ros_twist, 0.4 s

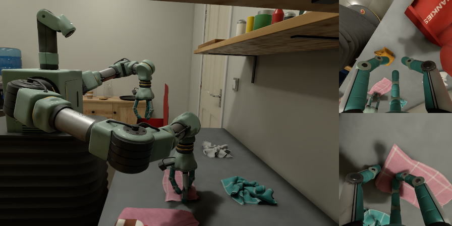R 514 -171 17, 0 0 -100, -1 100 0, 27, tips 0 -46 150, 8 5 147, -8 5 146. L 373 260 186, 0 0 -100, 34 94 0, 33, tips 0 24 147, 21 -12 147, -21 -12 146. Base. Camera 386 -898 443, 10 98 -20, 100 -9 4

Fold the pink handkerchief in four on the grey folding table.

right_twist: {linear: {x: 0.000, y: 0.001, z: 0.001}, angular: {x: 0.01, y: 0.01, z: 0.00}}
right_gripper: {position: 0.023}
right_thumb: {thumb_x: 0.000, thumb_y: 0.007, thumb_z: 0.003}
right_index: {index_x: 0.000, index_y: 0.000, index_z: 0.000}
right_middle: {middle_x: 0.000, middle_y: 0.000, middle_z: 0.000}
left_twist: {linear: {x: 0.000, y: 0.000, z: 0.000}, angular: {x: 0.00, y: 0.00, z: 0.00}}
left_gripper: {position: 0.033}
left_thumb: {thumb_x: 0.000, thumb_y: 0.000, thumb_z: 0.000}
left_index: {index_x: 0.000, index_y: 0.000, index_z: 0.000}
left_middle: {middle_x: 0.000, middle_y: 0.000, middle_z: 0.000}
cmd_vel: {linear: {x: 0.000, y: 0.000}, angular: {z: 0.000}}
